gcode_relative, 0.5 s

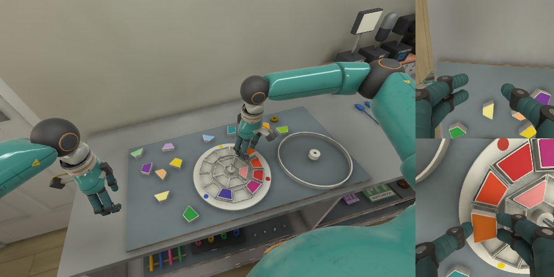R 479 -112 63, 0 1 -100, -40 92 1, 27, tips 0 -23 145, 12 22 147, -12 22 147. L 455 314 119, 0 0 -100, 99 -12 0, 42, tips 0 30 146, 12 -29 147, -12 -28 146. Base. Camera 117 127 591, 65 -19 -73, -37 -93 -9

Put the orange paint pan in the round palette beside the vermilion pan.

T1 G91 G1 X-0.1 Y0.8 Z-16.7 A0.0 B0.0 C-0.5 S12.7
T2 G91 G1 X0.0 Y0.0 Z0.0 A0.0 B0.0 C0.0 S41.8
